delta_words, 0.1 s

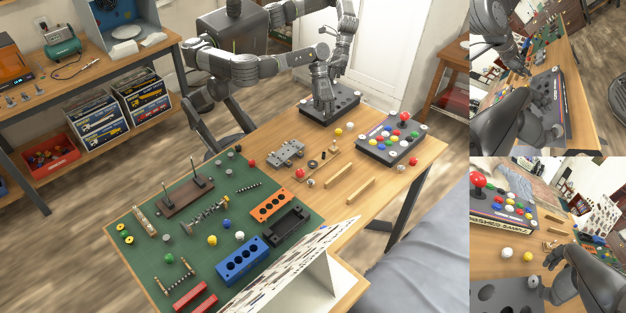R 268 847 1068, 0 100 0, 12 0 -99, 35, tips 15 22 124, 24 72 125, 6 72 125, -10 40 66, -21 39 60. L 339 847 1289, 0 100 -1, 47 1 88, 35, tips 15 -22 124, 24 -72 126, 6 -72 126, -10 -40 66, -22 -39 59. Base. Camera 1735, -7 70 71, 99 10 0

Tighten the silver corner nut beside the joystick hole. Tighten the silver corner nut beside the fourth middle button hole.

R up 3 away 1 ccw 10t500501500i499499500m500499500r500500500l500500500 L up 3 ccw 10t500500500i500500500m500500500r500500500l501500500 B500500500
